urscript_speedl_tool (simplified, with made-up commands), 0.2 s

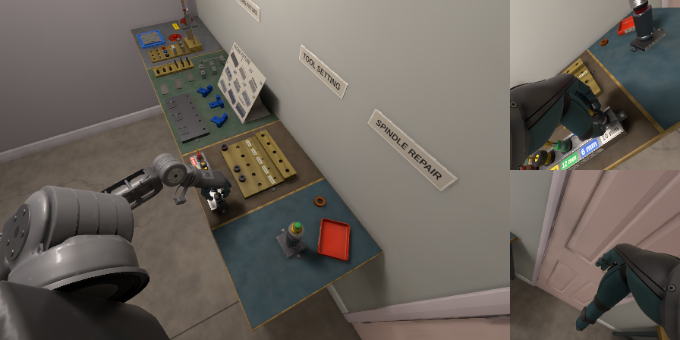R 345 297 -345, 0 100 0, 89 0 45, 96, tips 15 -12 123, 21 106 124, 4 106 125, -13 107 122. L -130 715 377, -1 100 0, -93 -1 -37, 29, tips 15 -24 124, 24 -69 125, 7 -68 125, -10 -40 65. Base. Head 63 56. Camera 781, 0 83 56, 100 0 0

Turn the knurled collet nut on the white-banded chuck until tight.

right: speedl(in_tool([0.000, 0.000, 0.000, 0.00, 0.00, 0.00]), a=5)
right: rq_move(0)
right: set_thumb([0.000, 0.000, 0.000])
right: set_index([0.000, 0.000, 0.000])
right: set_middle([0.000, 0.000, 0.000])
right: set_ring([0.000, 0.000, 0.000])
left: speedl(in_tool([0.000, 0.003, -0.001, 0.02, 0.05, -2.05]), a=5)
left: rq_move(205)
left: set_thumb([-0.001, -0.028, 0.000])
left: set_index([0.000, 0.025, 0.000])
left: set_middle([0.000, 0.030, 0.000])
left: set_ring([0.000, 0.000, 0.000])
set_base([0.000, 0.000, 0.00])
set_head([0.00, 0.00])
